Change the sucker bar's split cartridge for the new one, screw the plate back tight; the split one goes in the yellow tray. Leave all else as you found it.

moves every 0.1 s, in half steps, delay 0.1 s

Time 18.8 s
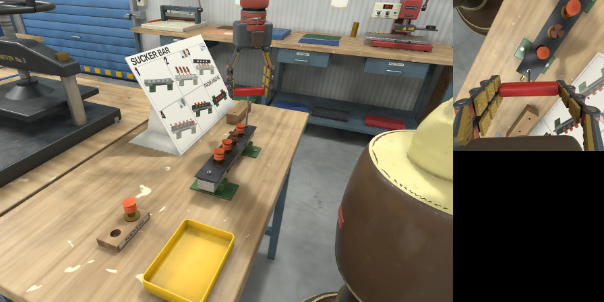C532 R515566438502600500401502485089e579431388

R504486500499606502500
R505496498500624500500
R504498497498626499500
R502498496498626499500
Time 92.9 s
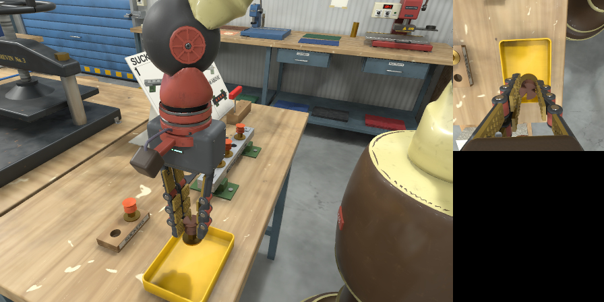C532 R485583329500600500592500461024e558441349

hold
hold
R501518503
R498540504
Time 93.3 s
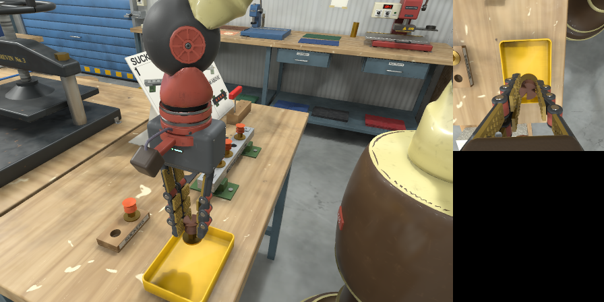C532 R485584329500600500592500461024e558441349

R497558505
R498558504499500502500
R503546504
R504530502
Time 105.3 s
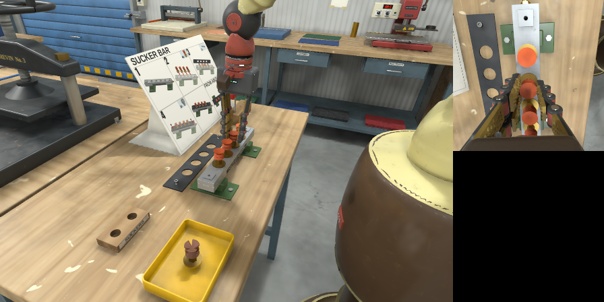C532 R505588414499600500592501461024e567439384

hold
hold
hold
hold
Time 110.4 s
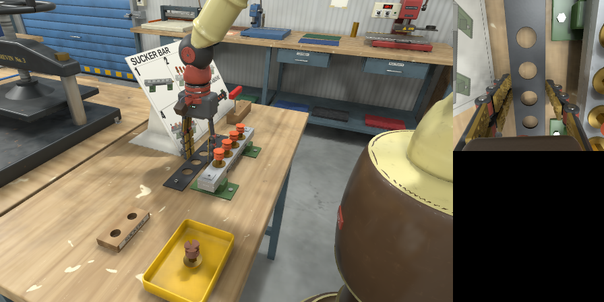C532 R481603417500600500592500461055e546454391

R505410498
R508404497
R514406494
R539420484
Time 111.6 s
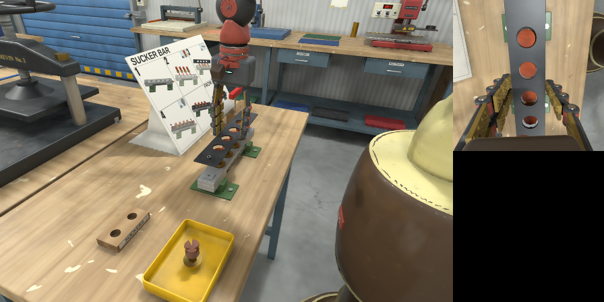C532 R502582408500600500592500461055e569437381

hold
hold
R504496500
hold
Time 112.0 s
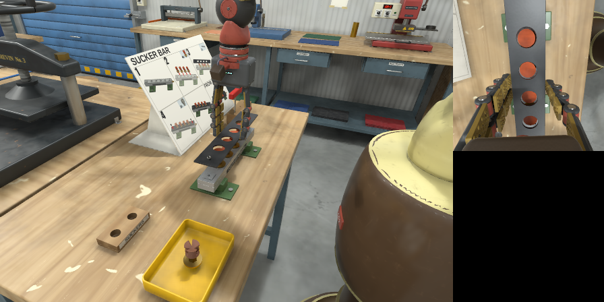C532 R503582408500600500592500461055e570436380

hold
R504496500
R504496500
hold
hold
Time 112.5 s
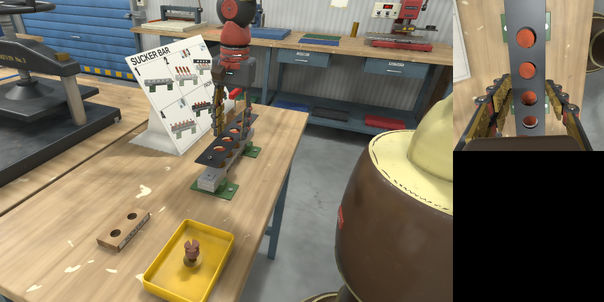C532 R503582408500600500592500461055e570436380

R500498500
R500500500
R500502500
R502504501
R502504501
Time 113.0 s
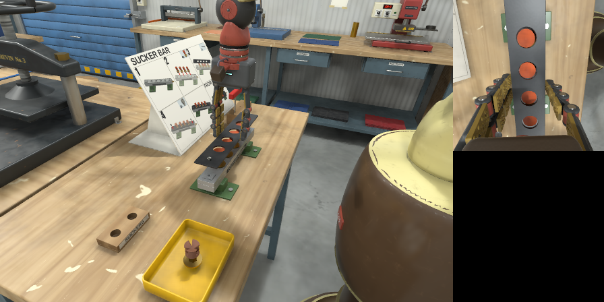C532 R503582408500600500592500461055e569437381

R503504499
hold
hold
R502496501
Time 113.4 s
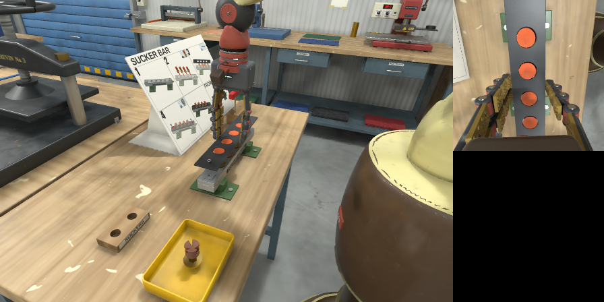C532 R503584408500600500592500461055e568437381

hold
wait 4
R500496500
hold
hold
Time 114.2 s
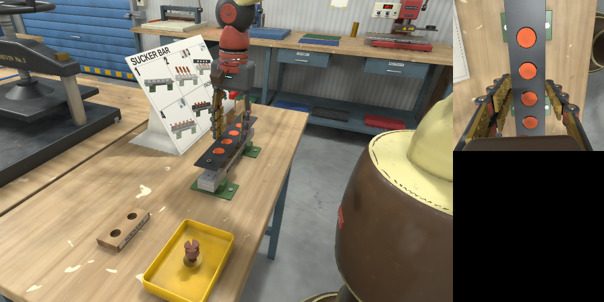C532 R502584408500600500592500461055e568437381

hold
R504504500
R504514500
R502522501
R500520500
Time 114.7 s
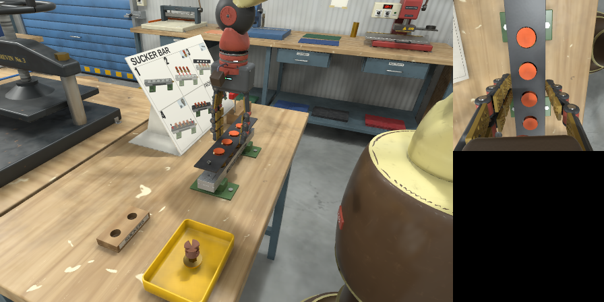C532 R503586408500600500592500461055e566439382

R502518501
R503516499
R504512500
R503508499500500500515
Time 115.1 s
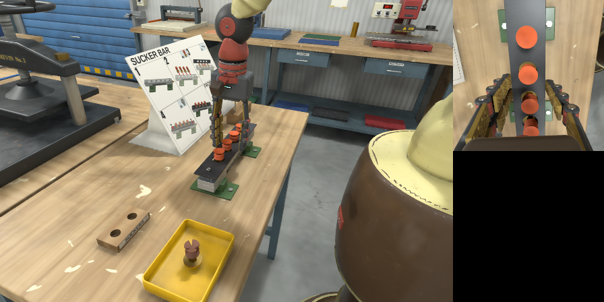C532 R502590408500600500592500461055e564441383

hold
hold
hold
R502496501
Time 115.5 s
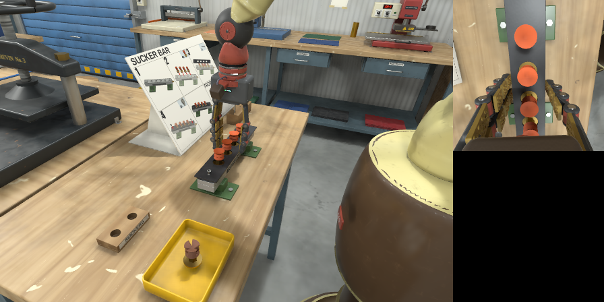C532 R502591408500600500592500461059e564441383

hold
hold
hold
R502472501
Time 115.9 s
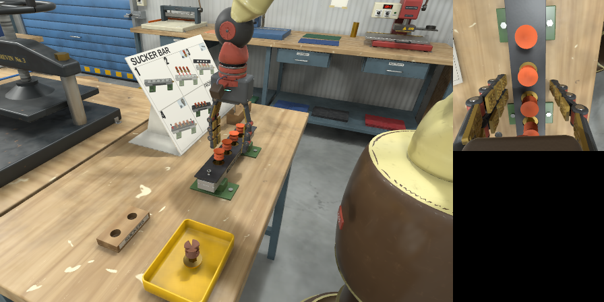C532 R502591408500600500592500461070e564441383

R502444501
R502422501499490502500
R505418503500478500538
R505414522500456500500
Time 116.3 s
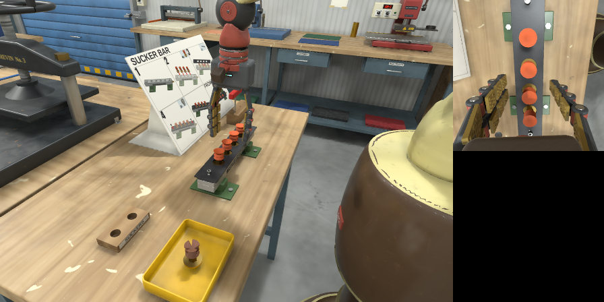C532 R503579408500600500595500467070e572435380

R505416549501438498500
R508442582501430498500
R510470606501430498500
R513492618501434498500
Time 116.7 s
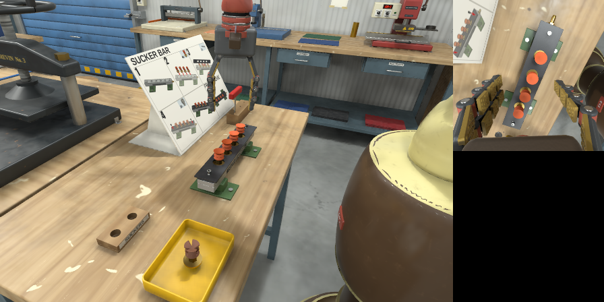C532 R504567422500600500599500512093e576433383

R513498622501436498500
R516498622503436499500
R514498621502436501500
R515498619502438501500
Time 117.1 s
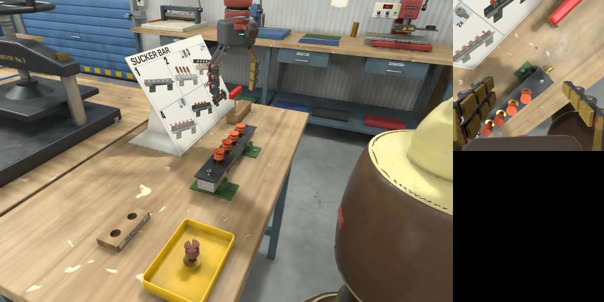C532 R505567446500600499584501554108e573436394

R515498619503438499500
R513500618504438500500
R512502611504440500500
R509508589504452500500
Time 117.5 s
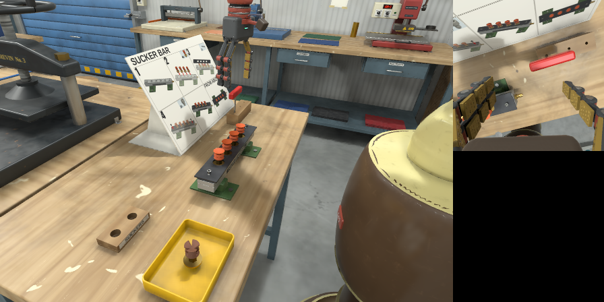C532 R508567470500600499553501585108e570442407

R507514562503466499500
R504514529503482499500
R503508508
hold
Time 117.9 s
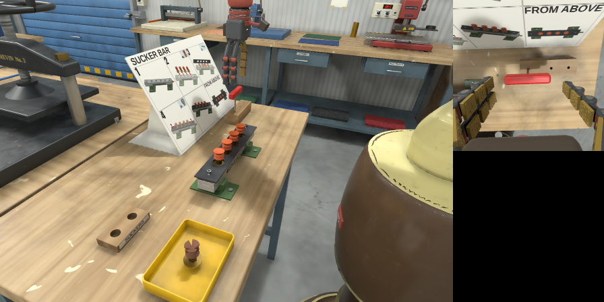C532 R508570479500600499539501592108e568445412

hold
hold
hold
hold
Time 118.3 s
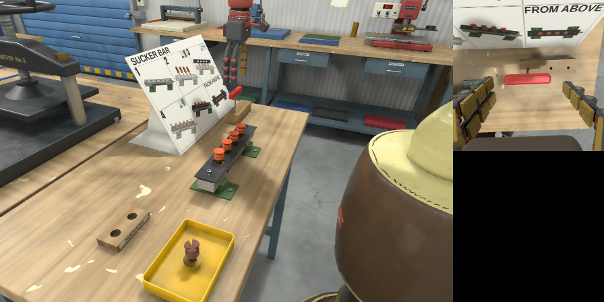C532 R508570479500600500539500592108e568445412

hold
R501496494
hold
hold
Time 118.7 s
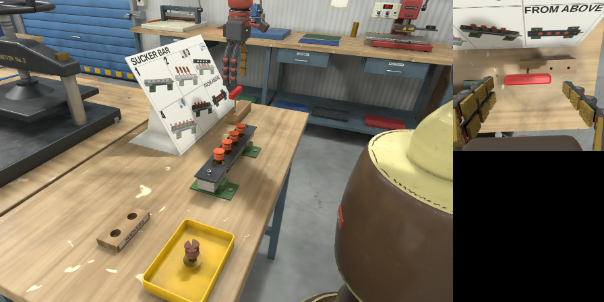C532 R508570478500600500539500592108e568445412

hold
R502520496500500500494
R500544496
R501558494
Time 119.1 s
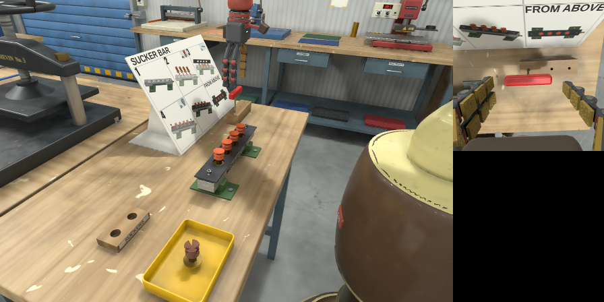C532 R508575478500600500539500592108e567447413

R499548497
R501530498
R504514497
hold
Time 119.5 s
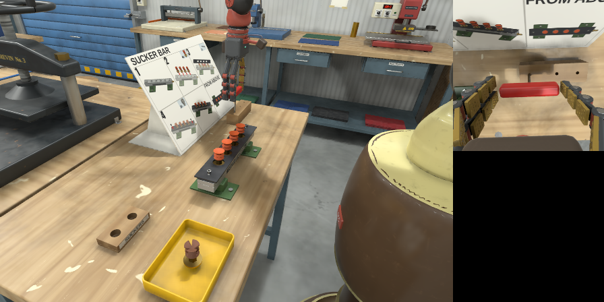C532 R508583478500600500539500592102e565450416

R502498496
hold
R501498498500500500474
hold
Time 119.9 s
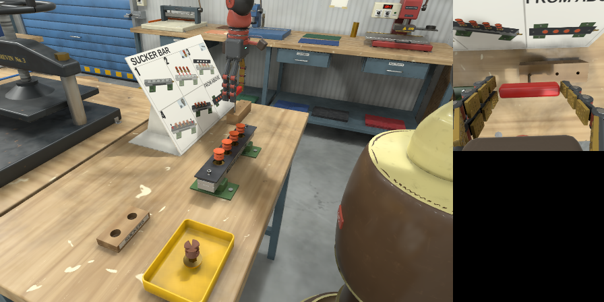C532 R508583478500600500539500592102e564451416

hold
hold
hold
hold
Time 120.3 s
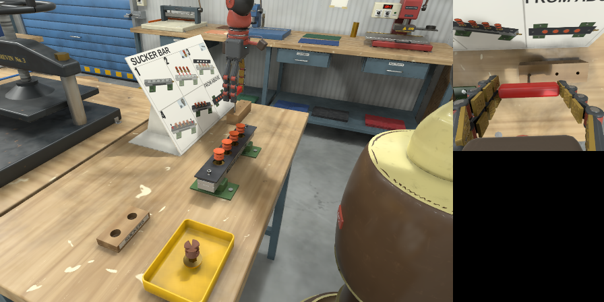C532 R508583478500600500539500592089e565451416

hold
hold
hold
hold
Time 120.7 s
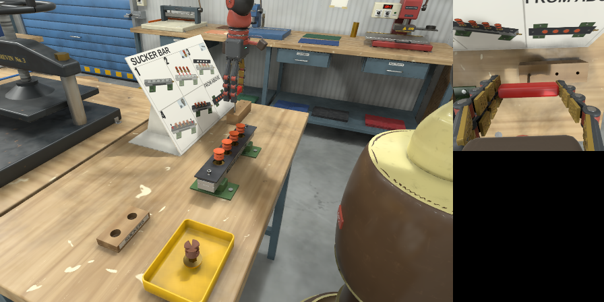C532 R508583478500600500539500592088e564451416

hold
hold
R502482496
R502468496
R502456496
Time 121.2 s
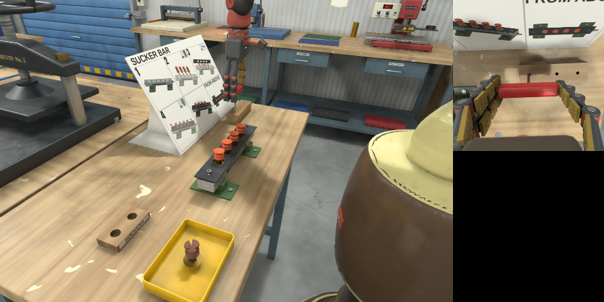C532 R508581478500600500539500592088e565449415

R502456496
R501460498
R501462498500496500500
R501454498500474500500
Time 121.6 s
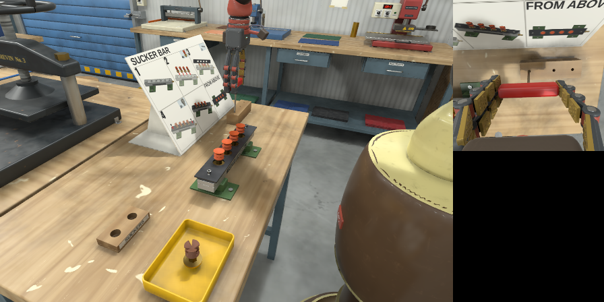C532 R508574478500600500539500592088e567446413

R502440496500448500500
R504426491500422500500
R507420481500408500500
R508430462501400498500
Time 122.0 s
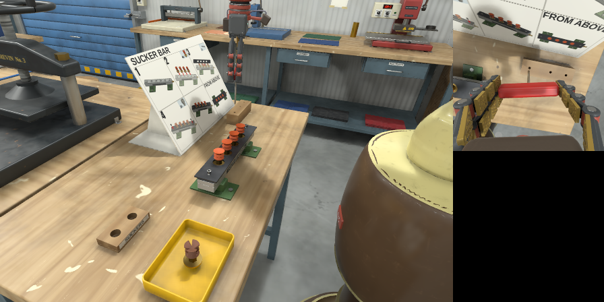C532 R508562477500600500499500600088e571441408

R511450443501398498500
R513472424501396498500
R518486410500396500500
R519496402498398499500
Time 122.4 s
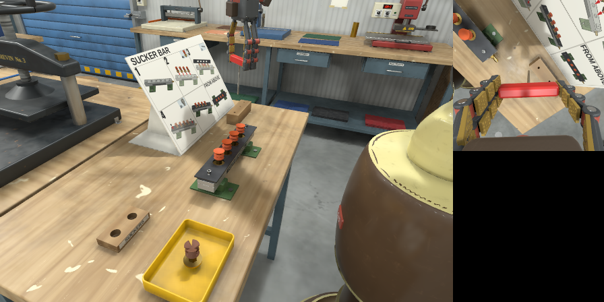C532 R511554465500600501433500574088e577434397

R520496401498398499500
R517498403498398499500
R517502408498404499500
R513508428498426499500
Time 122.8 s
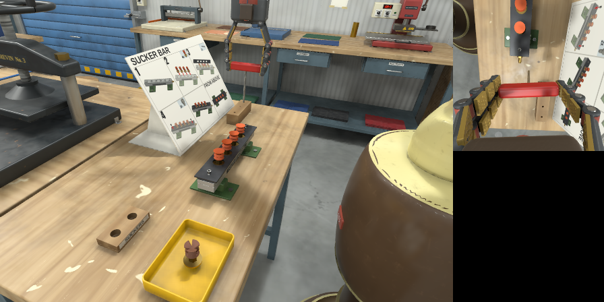C532 R514554446500600500401500512088e583430387

R511514452498450499500
R505512476498476499500
R502508492499492502500
hold
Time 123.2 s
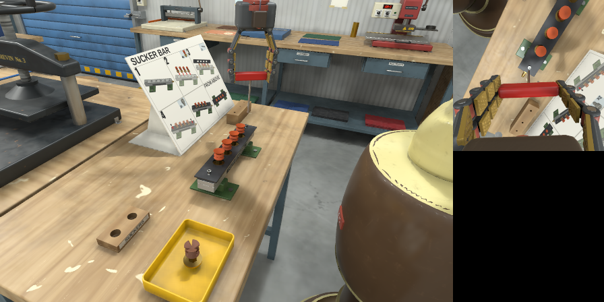C532 R516557437501600500402501481088e585429384

hold
R503496499500500500500
hold
hold
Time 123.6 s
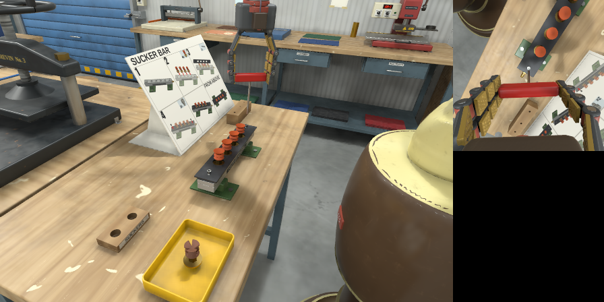C532 R516557438500600500402500481088e585430384

hold
hold
R503496499
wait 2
R502516501500504500500
R501534503500510500500
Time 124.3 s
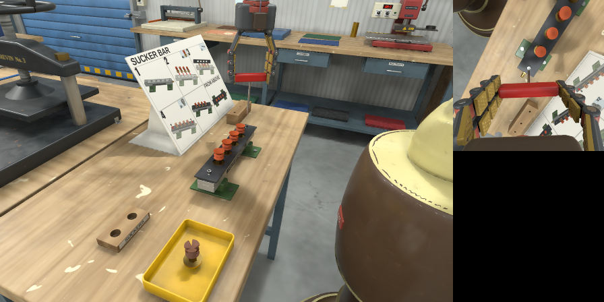C532 R516557438500600500402500481088e584430385

R500542500
R500530500500506500500
R503516499
R503504499
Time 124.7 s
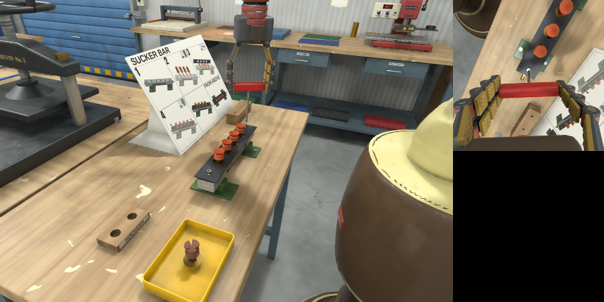C532 R515565438500600499401500486088e581432387

hold
hold
R502498496
R502500496
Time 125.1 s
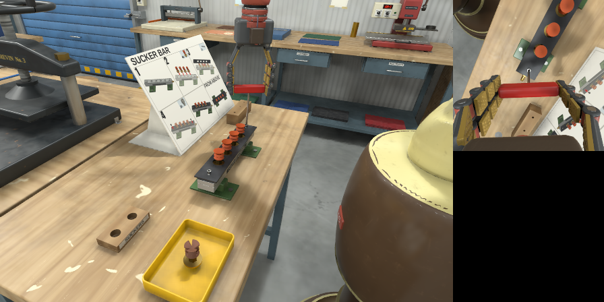C532 R516565438500600499401500487088e581432387

R502500496
R501500498
R503504499
R503508499
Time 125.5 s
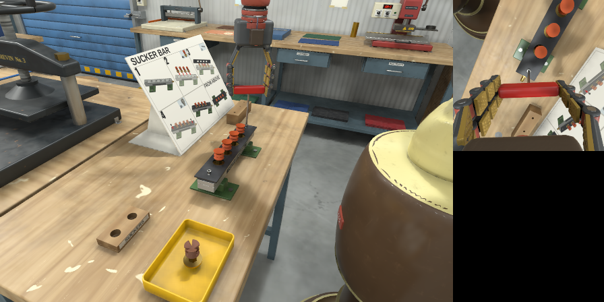C532 R515566438500600499401500486088e580432388

hold
hold
R501502498500550500500
R503502499500598500500
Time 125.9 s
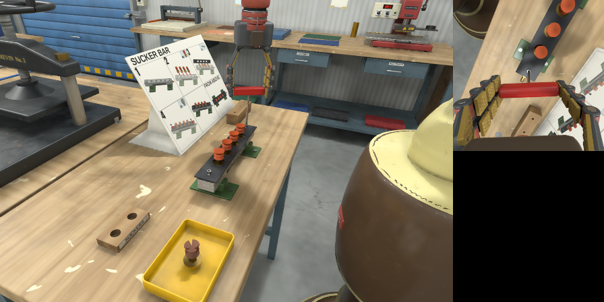C532 R516567438500600499401500488088e580433388

R503502499500626500500
R503502499499628502500
R503502499499628502500
R503502499499628502500
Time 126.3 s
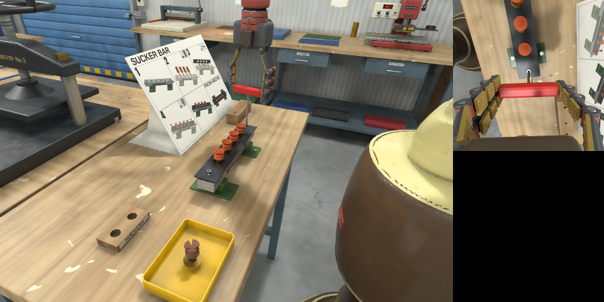C532 R516567438500600499426500568088e580432388

R503502499499628502500
R503502499499628502500
R503502499499626502500
R501502498499626502500
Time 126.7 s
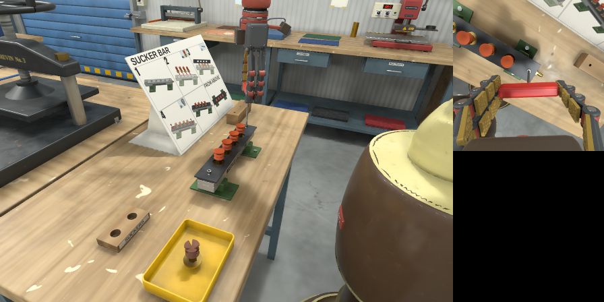C532 R516567438500600499506501600088e580432388

R501502498499628502500
R501502498500628500500
R503502499499628502500
R503502499501628503500
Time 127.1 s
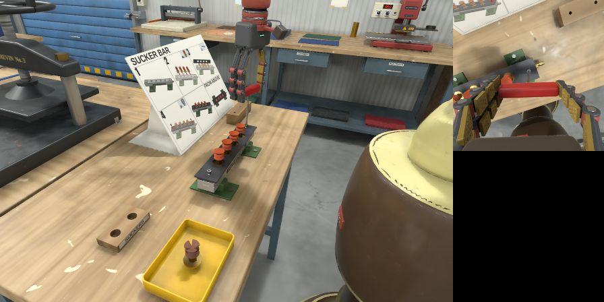C532 R515567438500600500581500559088e580432388

R503502499501628503500
R501502498500628500500
R501502498500628500500
R503502499500628500500
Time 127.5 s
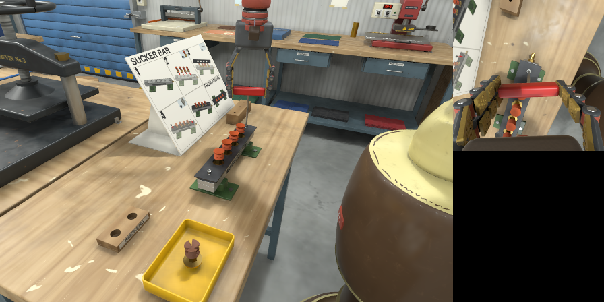C532 R515567438500600500596500473088e580432388

R503502499501628503500
R503502499499628502500
R503502499500628500500
R503502499500628500500
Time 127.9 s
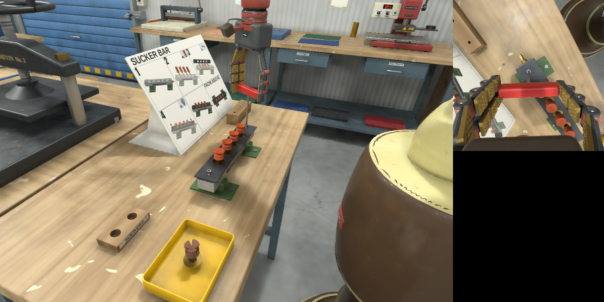C532 R515567438500600500540500408088e580432388

R503502499500626500500
R503500499500616500500
R503492499
R503484499500504500500
